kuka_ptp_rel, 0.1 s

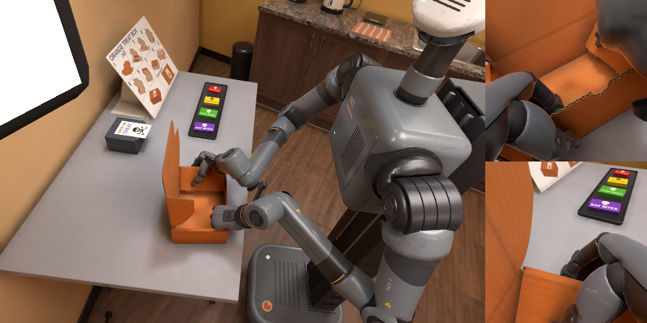R joints 22 26 -61 104 -11 -103 157, 522 -100 48, 54 16 -82, 13 -99 -11, 44, tips 16 3 123, 25 64 125, 6 64 125, -14 63 121. L joints -15 24 -42 127 -6 -65 54, 396 56 30, -5 -32 -94, -100 -2 6, 0, tips 17 -38 123, 24 -52 123, 6 -50 123, -13 -49 120. Torso joints 713. Base. Camera 400 525 804, -4 -69 -73, -99 -7 12

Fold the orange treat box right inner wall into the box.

R: PTP_REL {A1 -0.44, A2 -0.34, A3 0.14, A4 -0.86, A5 -1.89, A6 0.73, A7 0.23}
R: GRIP(26.3)
R: SET_index({index_x -0.1, index_y -1.5, index_z 0.0})
R: SET_middle({middle_x 0.0, middle_y -1.5, middle_z 0.0})
R: SET_ring({ring_x 0.2, ring_y -1.8, ring_z 0.0})
L: GRIP(0.3)
